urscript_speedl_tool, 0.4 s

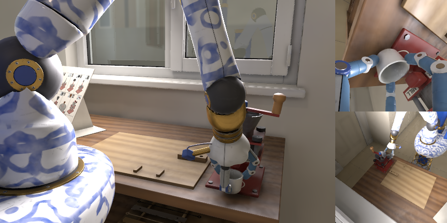R 154 307 613, 19 88 43, 36 -47 81, 51, tips 0 -31 145, 30 17 146, -30 16 146. Camera 352, 0 23 97, 100 0 0

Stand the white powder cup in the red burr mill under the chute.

speedl(in_tool([0.000, 0.017, 0.011, -0.01, 0.00, 0.00]), a=5)
rq_move(190)
set_thumb([0.000, -0.002, 0.003])
set_index([0.000, 0.000, 0.000])
set_middle([0.002, 0.002, 0.000])
